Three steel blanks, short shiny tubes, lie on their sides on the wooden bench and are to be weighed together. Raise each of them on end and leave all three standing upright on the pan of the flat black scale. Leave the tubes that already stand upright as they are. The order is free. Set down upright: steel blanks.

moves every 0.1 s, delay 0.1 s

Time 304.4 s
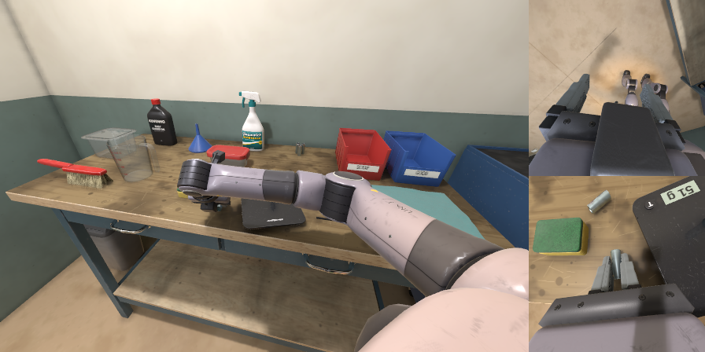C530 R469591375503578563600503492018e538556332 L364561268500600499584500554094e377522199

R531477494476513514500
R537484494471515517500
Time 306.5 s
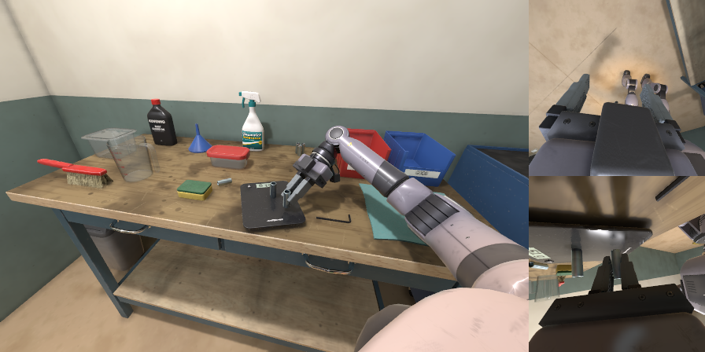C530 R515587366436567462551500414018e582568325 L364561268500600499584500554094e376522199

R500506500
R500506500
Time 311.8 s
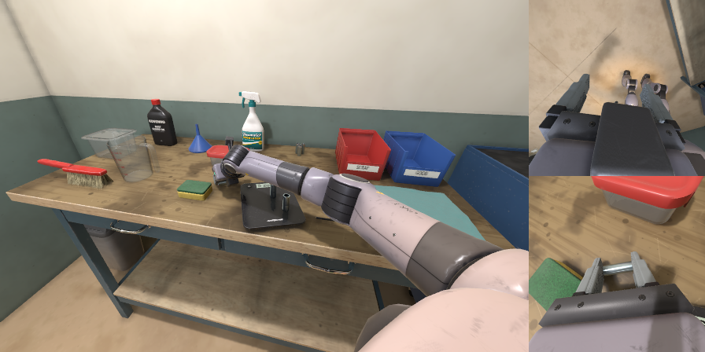C530 R463596411466567567589500545050e540559331 L364561268500600499584500554094e376522199

hold
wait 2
R503495495500502499500
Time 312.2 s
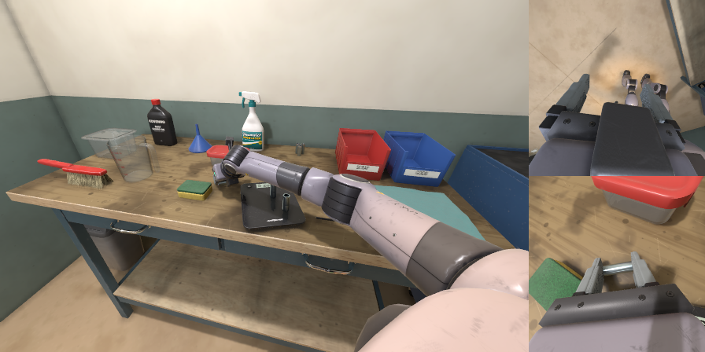C530 R463596411466567567589500545050e540559331 L364561268500600499584500554094e376522199

R506488489499505499500
R510486480499511500500
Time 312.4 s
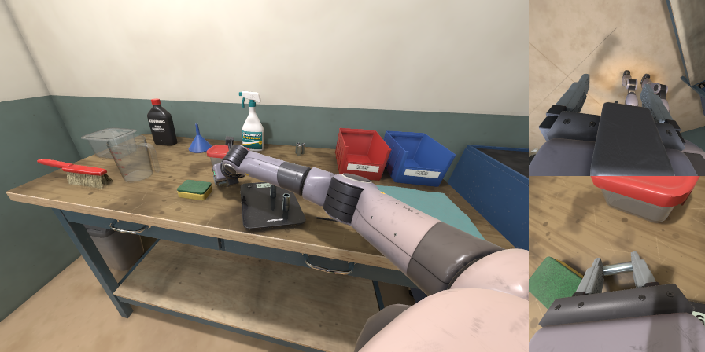C530 R464595409468567567590499543050e541559331 L364562268500600499584500554094e377522199

R512492471499516500500
R510498466500520499500
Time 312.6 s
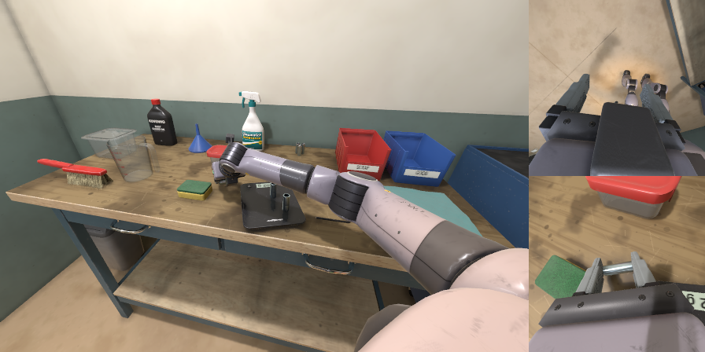C530 R467592404474567569594500534050e543558332 L364561268500600499584500554094e376522199

R507500464500521499500
R501502464499520500500e487498498
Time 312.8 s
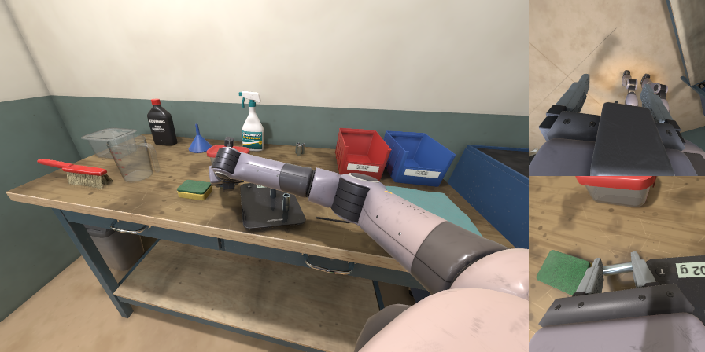C530 R469591395488567573599500516050e543560332 L364561268500600499584500554094e376522199

R498504467499519500500e481489499
R497506473500515499500e480488499
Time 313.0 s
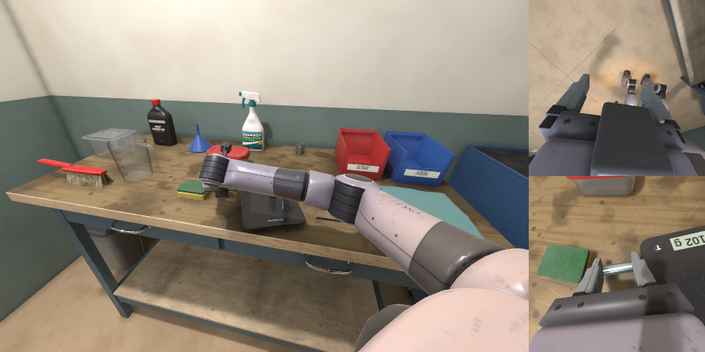C530 R469592389495567574600501506050e542559332 L364561268500600499584500554094e376522199

R497509479500511499500e484493498
R498510488499507500500e489497498
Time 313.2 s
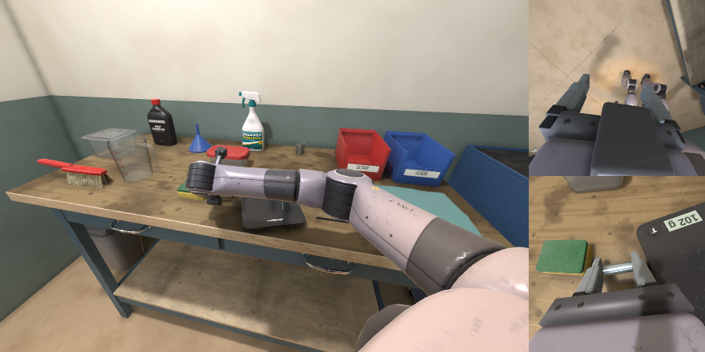C530 R468594384503567574600500496050e538557331 L364562268500600499584500554094e377522199

R499509494499504500516e493497499
R500506497
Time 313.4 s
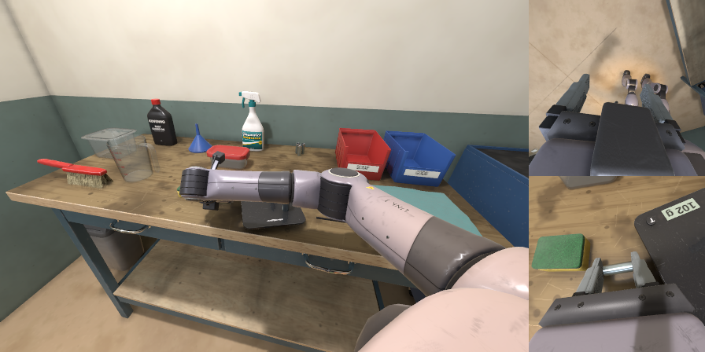C530 R468595382507567574600500490050e535555331 L364561268500600499584500554094e376522199

hold
hold
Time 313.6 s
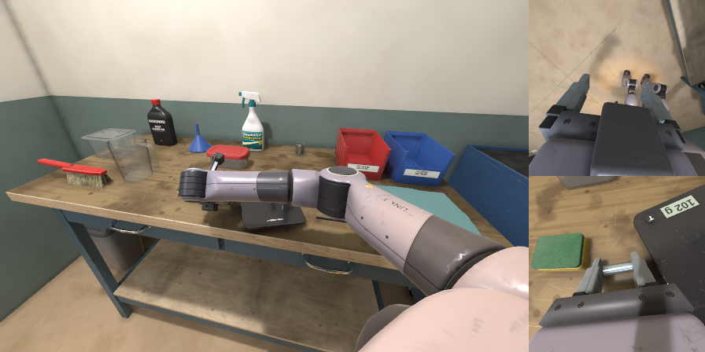C529 R468595382507567574600500490055e535555331 L364561268500600499584500554094e376522199

R500504500
hold
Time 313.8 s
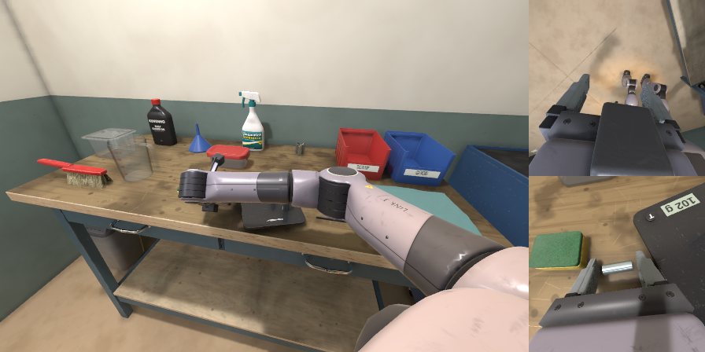C530 R468596381507567574600500490066e535555331 L364561268500600499584500554094e376522199

R499500501500499500500
R499493501500494500500
R499485502499487500500
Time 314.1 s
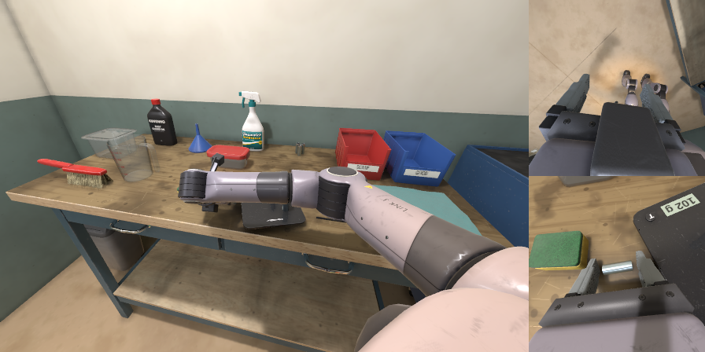C530 R467596381507567574600499492066e536555331 L364561268500600499584500554094e377522199

R499482502499477500500
R498484501499470499500
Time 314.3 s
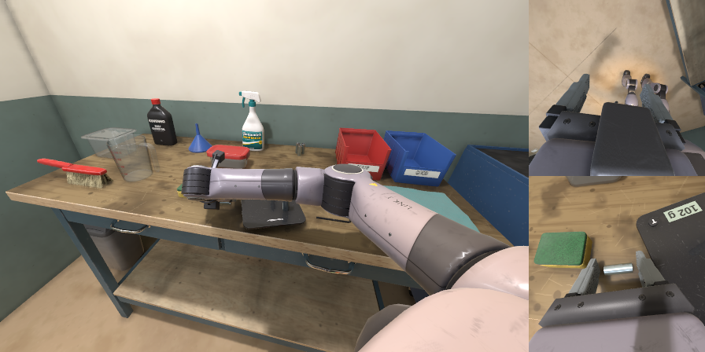C530 R467593382501568574600499499066e538554332 L364561268500600499584500554094e377522199

R498488500498465498500
R497491500498462498500
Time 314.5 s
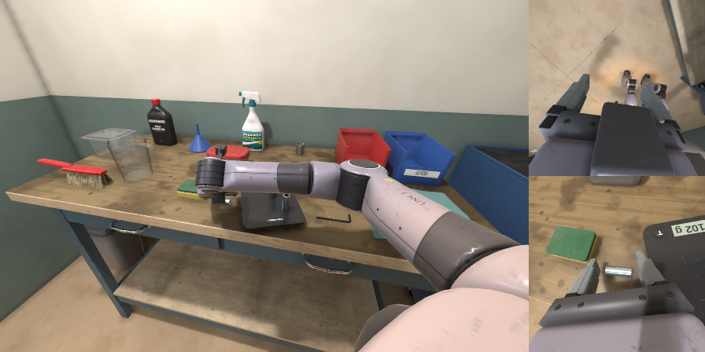C530 R467590382486569571598498521066e546552333 L364561268500600499584500554094e376522199

R498494499498460499500
R499495498498460499483
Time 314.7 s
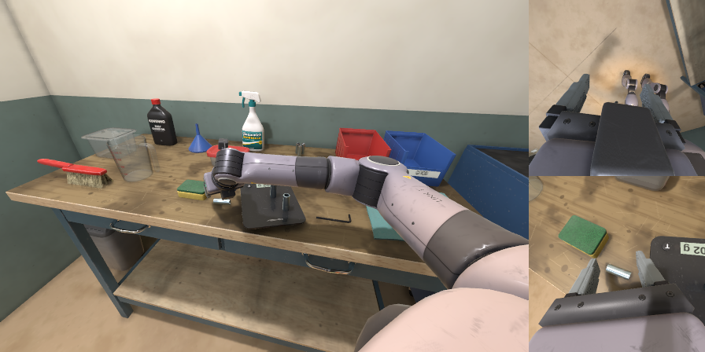C530 R466588382464571561584497554066e559550334 L364561268500600499584500554094e376522199

R499496498498463499500
R499497498498465499500
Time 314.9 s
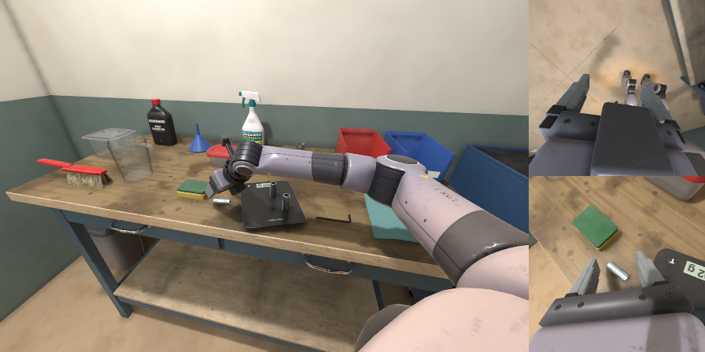C530 R466587381449572547565498576066e563550333 L364561268500600499584500554094e376522199

R500500497498467499500
R501501497499469499500
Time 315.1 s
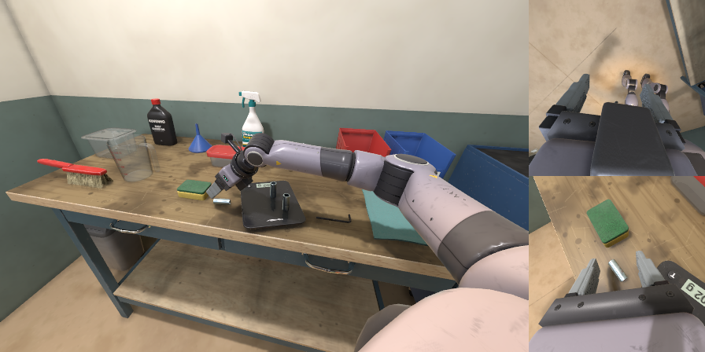C530 R466587381442573535550498587064e564550333 L364561268500600499584500554094e376522199

R501503496499474499500
R500505496499479500500
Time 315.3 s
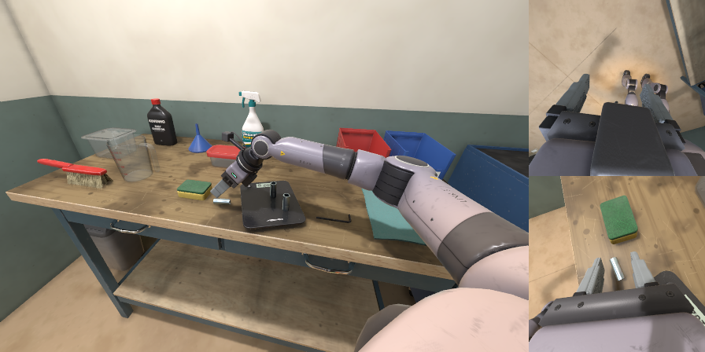C530 R466587381436574520529499596049e563551333 L364561268500600499584500554094e376522199

R500504497500487500500
R500502499
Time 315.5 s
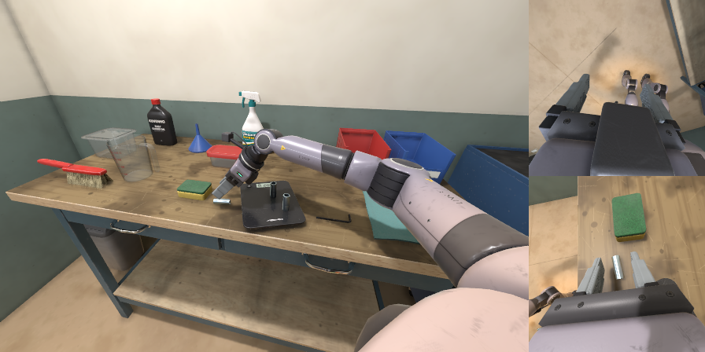C530 R467588380434574507511500599049e561553333 L364561268500600499584500554094e377522199

hold
hold
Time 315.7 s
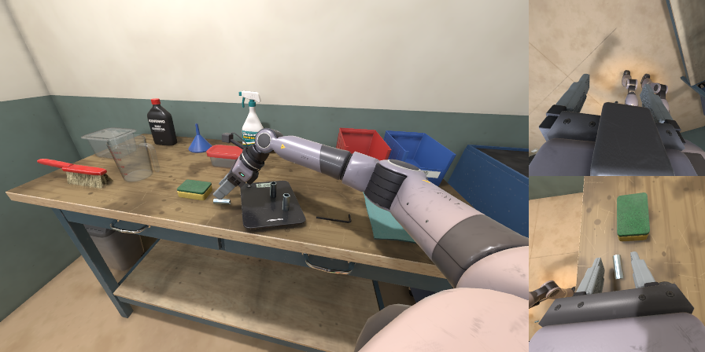C530 R467588380434575506509500600049e561553333 L364561268500600499584500554094e376522199

R500506499
R500512498500501500500
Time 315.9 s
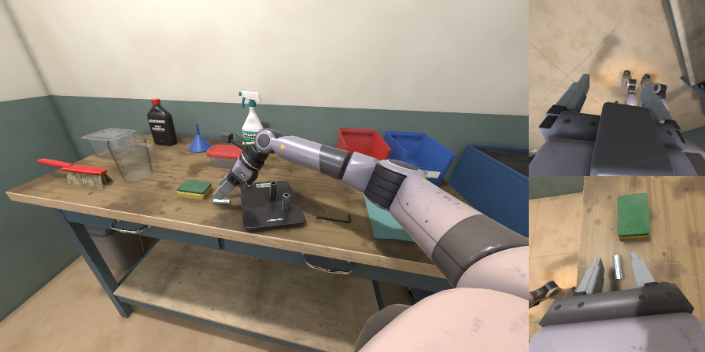C530 R467588380434575506509500600049e561553333 L364561268500600499584500554094e377522199

R500516498
R500516499500501500500
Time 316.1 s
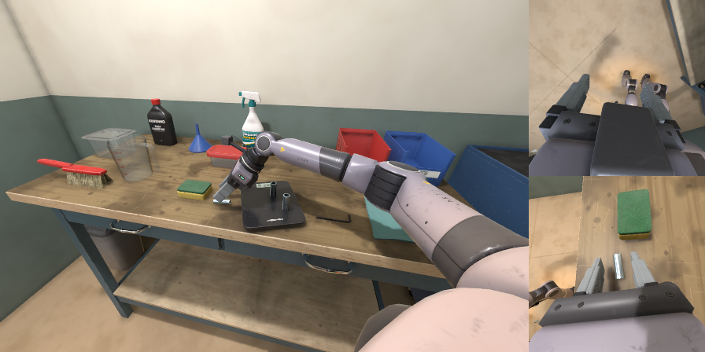C530 R467591379434575507510500600049e561554333 L364561268500600499584500554094e376522199

R500514499
R499509499500501500460
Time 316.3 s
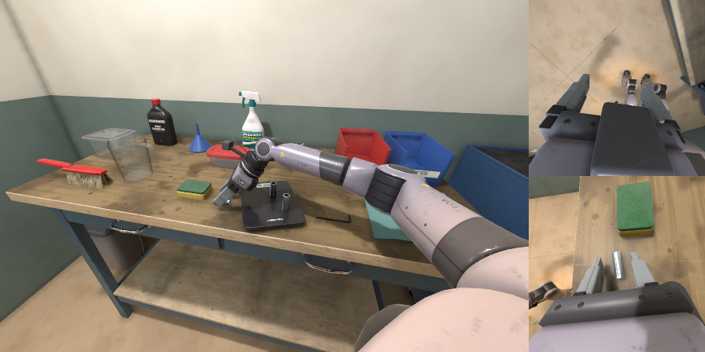C530 R467594379434575507511500599049e561555333 L364561268500600499584500554094e376522199

R500506500500501500460
R500504500500500500460
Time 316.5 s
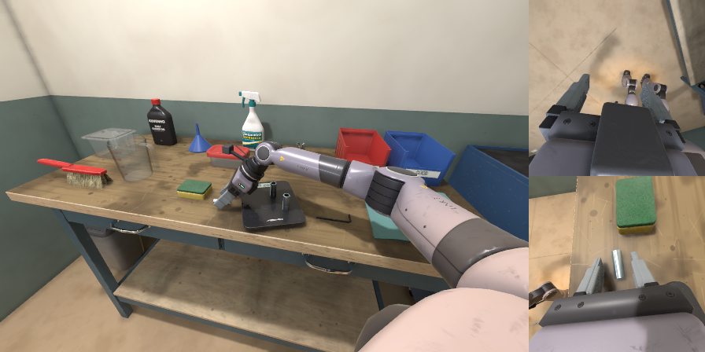C530 R466597379434575508511500599049e561556333 L364561268500600499584500554094e376522199

hold
hold
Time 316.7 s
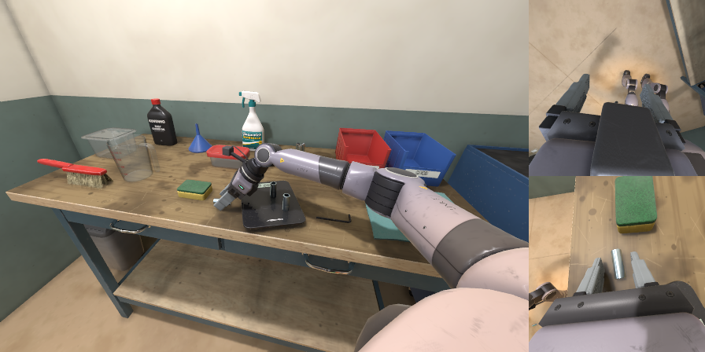C530 R466597379434575508511500599046e561557333 L364561268500600499584500554094e376522199

R499501500499500500469
hold
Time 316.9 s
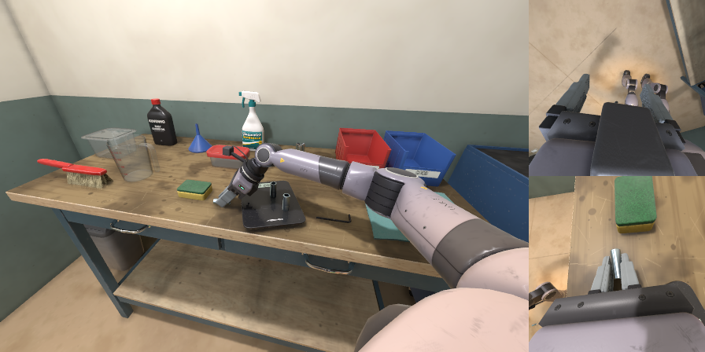C530 R466597379434575508511500599018e561557333 L364561268500600499584500554094e376522199

R500501500500500500500
hold
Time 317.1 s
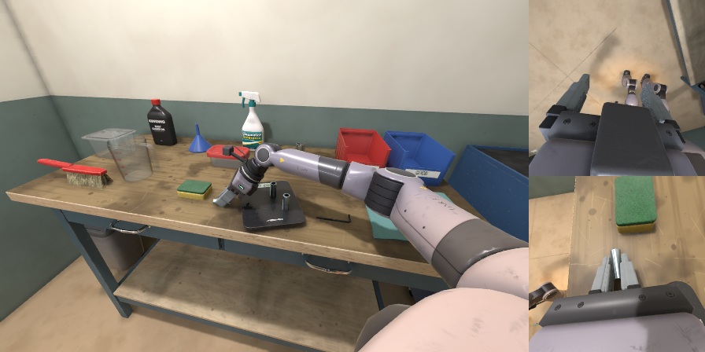C530 R466597379434575507511500599017e561557333 L364561268500600499584500554094e376522199

hold
hold
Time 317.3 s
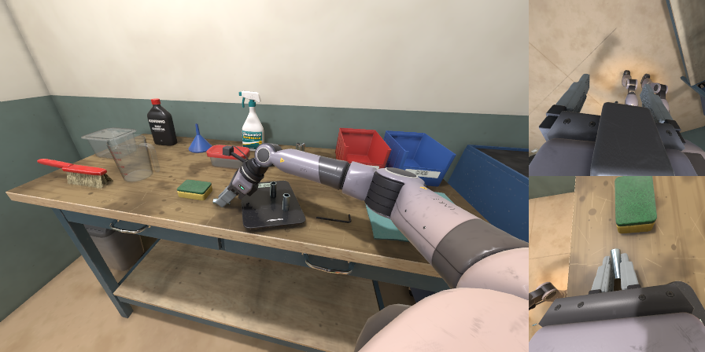C530 R466597379434575508511500599017e561557333 L364561268500600499584500554094e376522199

hold
R502487499501498497500
R506474497503496492500
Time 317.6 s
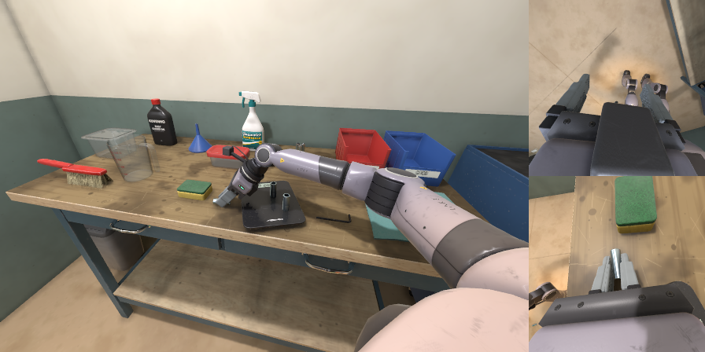C530 R467596378435576507510499599017e561556333 L364561268500600499584500554094e376522199

R513469495508491483500
R520475494512486474500e487465504
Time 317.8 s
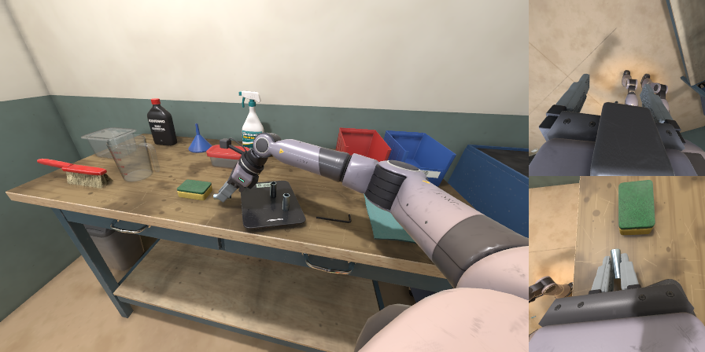C530 R469589378443582508504494600017e560550334 L364561268500600499584500554094e376522199

R524483494514483469500e484466502
R527490494515482467500e482470501
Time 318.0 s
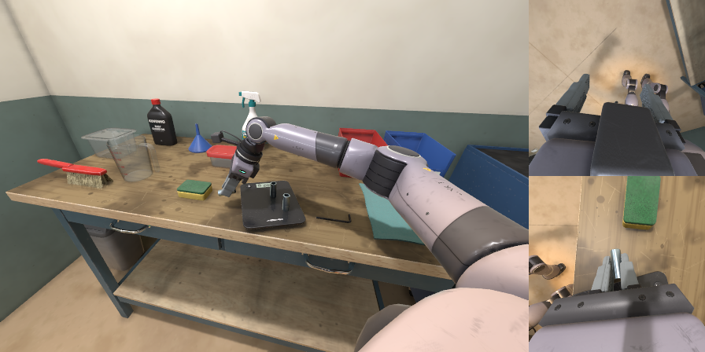C530 R475585376462592511489484598017e557543334 L364562268500600499584500554094e377522199

R527495493515481466500
R527495494515481465500
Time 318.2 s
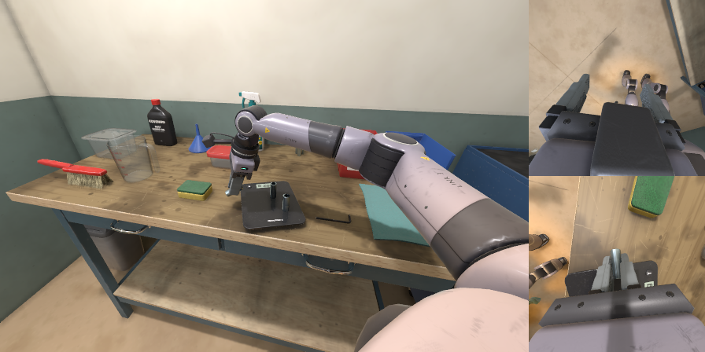C530 R480584375484597517471479593017e554537334 L364561268500600499584500554094e376522199

R527496494515481465500
R526497494515482465500
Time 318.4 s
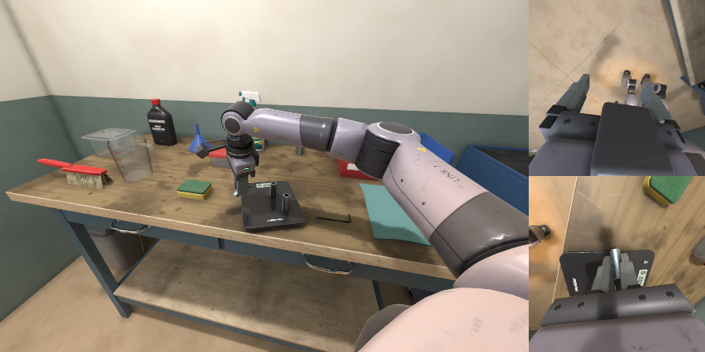C530 R486582374506596527453478586017e550534334 L364561268500600499584500554094e377522199

R524499494515482466500
R522500494514483468500
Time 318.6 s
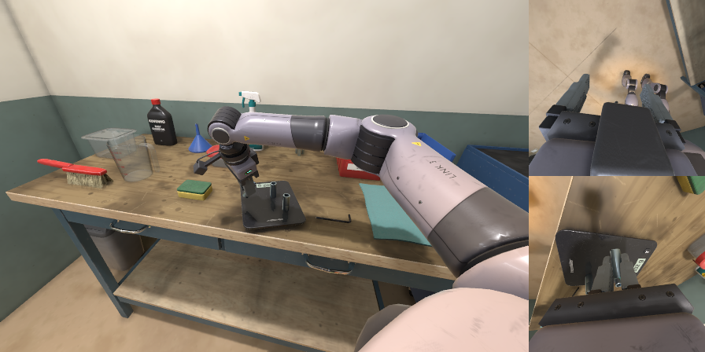C530 R491582372525588540437483576017e548531333 L364561268500600499584500554094e377522199

R520503496512485472500
R517506499510488477500
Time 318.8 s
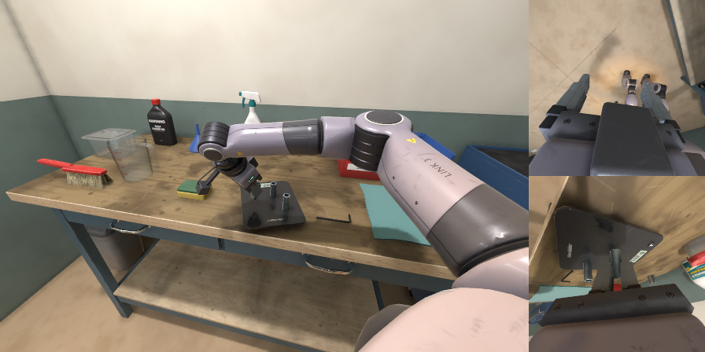C530 R496582371537578551426491567017e546530333 L364561268500600499584500554094e377522199

R513511501506492484500
R509514502503495491500
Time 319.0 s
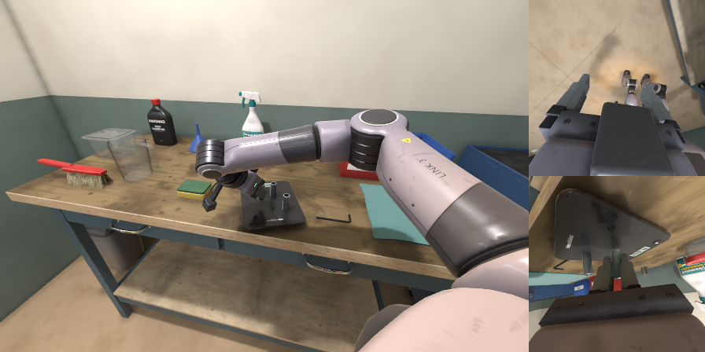C530 R498584372543569558421498562017e545530333 L364561268500600499584500554094e376522199

R505510502502498496500
hold
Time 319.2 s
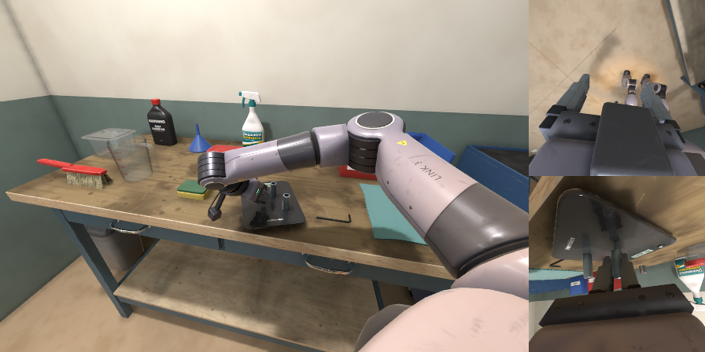C530 R500587372544567560420500560017e545531333 L364561268500600499584500554094e376522199

hold
hold
R500502500
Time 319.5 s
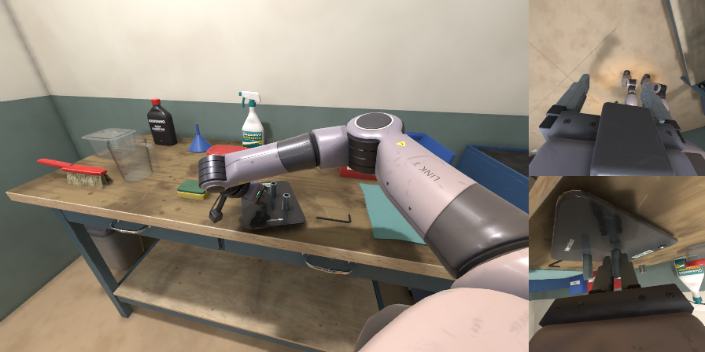C530 R500587372545567560420500560017e545531333 L364561268500600499584500554094e377522199

R500504500
R500505500
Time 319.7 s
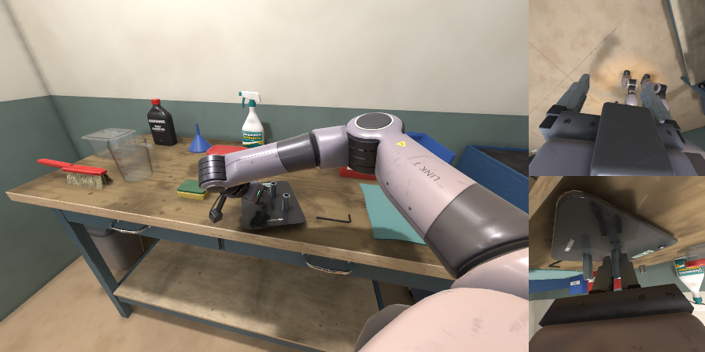C530 R500587372544567560420499560017e545532333 L364561268500600499584500554094e376522199

R500506500
R500506500
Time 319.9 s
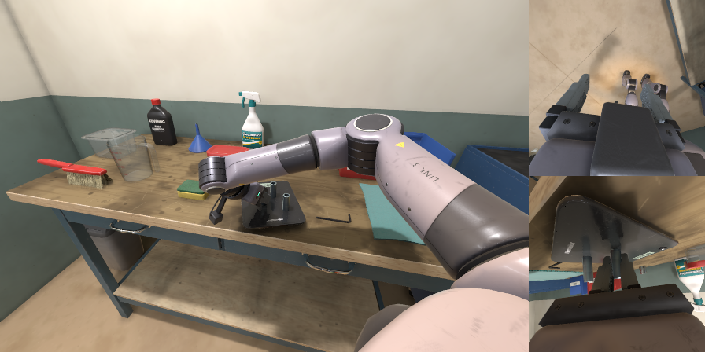C530 R500588372544567560420500560017e544532333 L364561268500600499584500554094e376522199

R500500500
hold
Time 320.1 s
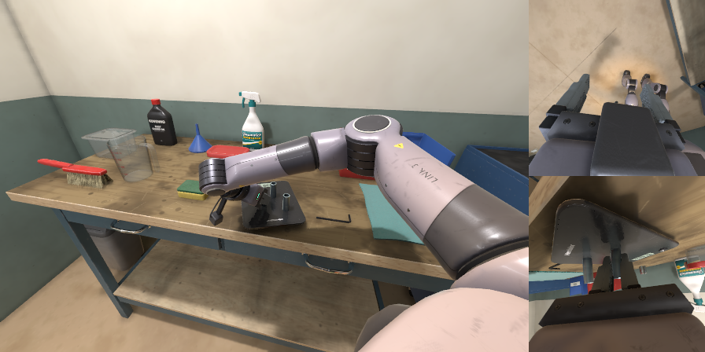C529 R500589372545566560420499560017e544532333 L364561268500600499584500554094e376522199

hold
hold
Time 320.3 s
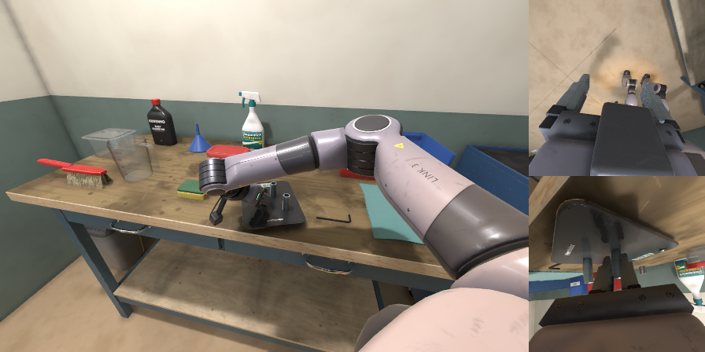C530 R500589372544567560420500560017e544532333 L364561268500600499584500554094e377522199

hold
hold
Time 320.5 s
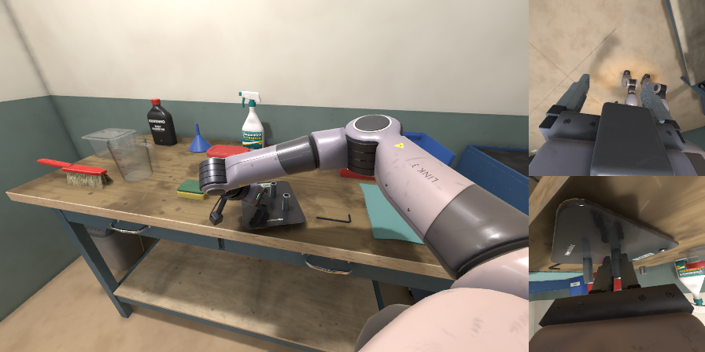C530 R500589372544567560420499560017e544532333 L364561268500600499584500554094e376522199

R500500500500500500531
hold
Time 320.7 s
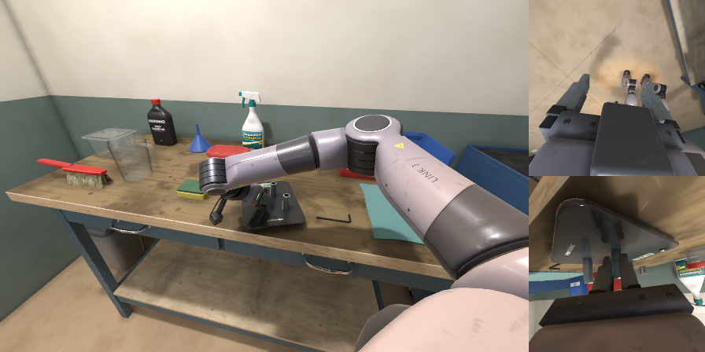C530 R500589372544567560420499560017e544532333 L364561268500600499584500554094e376522199

hold
hold
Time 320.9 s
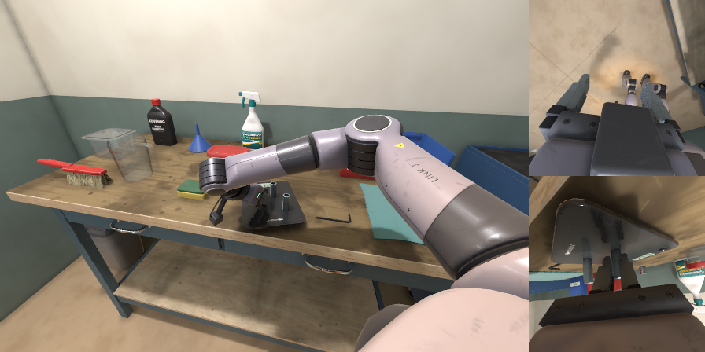C530 R500589372544567560420499560038e544532333 L364561268500600499584500554094e376522199

hold
R497493496
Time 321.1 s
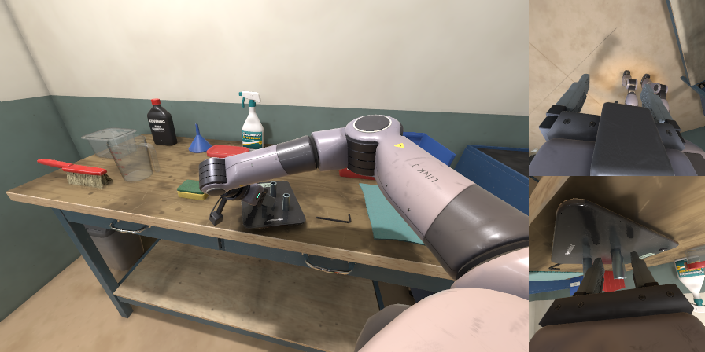C530 R500589372544567560420499560048e544532333 L364561268500600499584500554094e376522199

R493482491e494483496
R490470487500499499500e490469492
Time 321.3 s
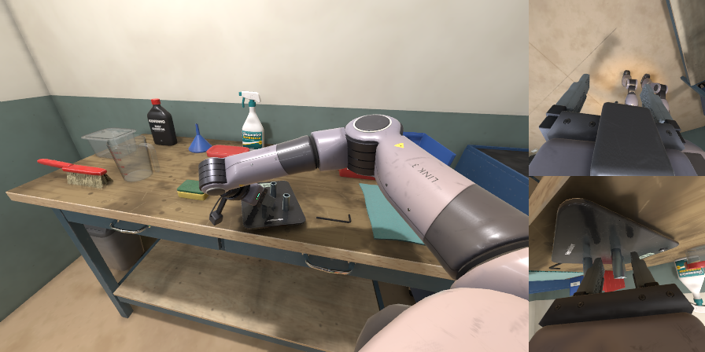C530 R499588372544567559420499560048e544532333 L364561268500600499584500554094e376522199

R489460485500499499540e489461488
R490457486500500500540e490459485
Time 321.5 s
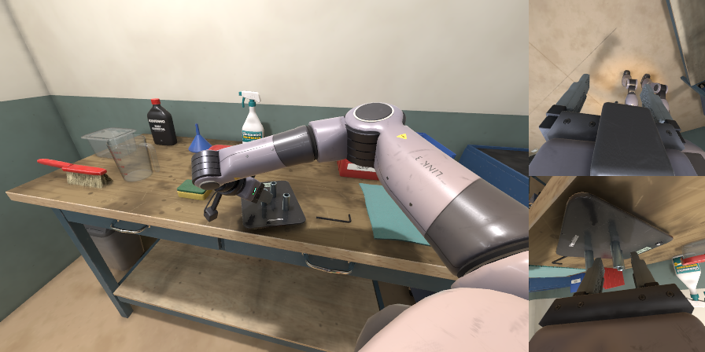C530 R497579368544567560420500559048e541521330 L364561268500600499584500554094e377522199

R492458487500501500540e493465485
R493463490500500500540e495475488
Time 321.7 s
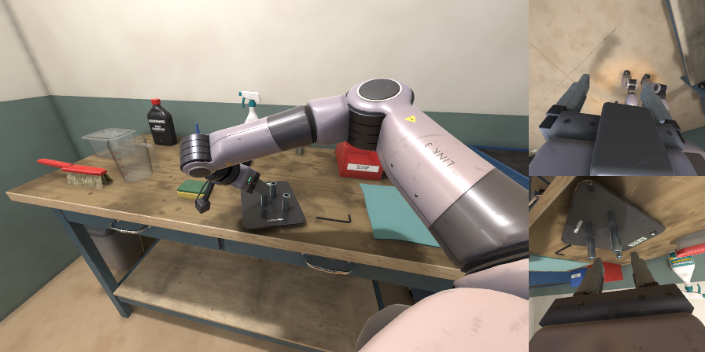C530 R495572366544567560420499559048e540517328 L364561268500600499584500554094e377522199

R494469492499500500528e495478488
R496480495e495483490
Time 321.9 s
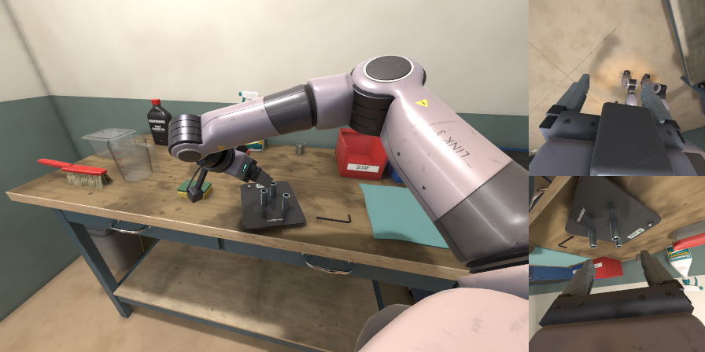C530 R493564364544567560420499560089e539511325 L364561268500600499584500554094e377522199

hold
hold
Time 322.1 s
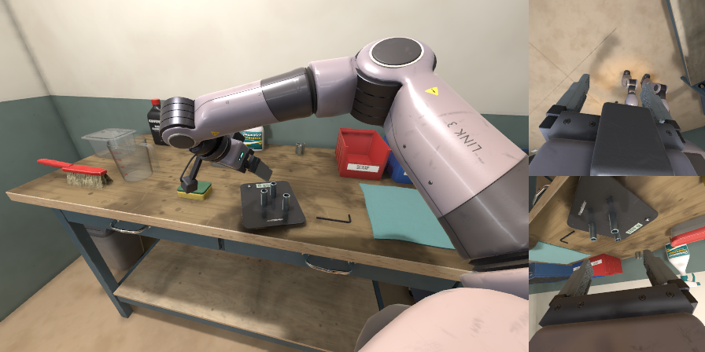C530 R492559362544567559420500560094e538507323 L364561268500600499584500554094e376522199

hold
hold
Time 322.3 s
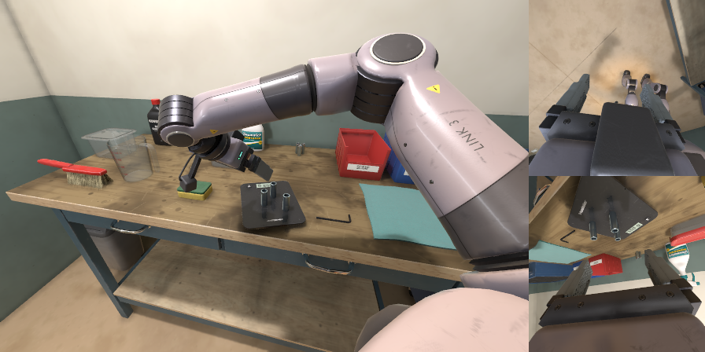C530 R492559362544567559420500560094e538506323 L364561268500600499584500554094e376522199

hold
R500500500
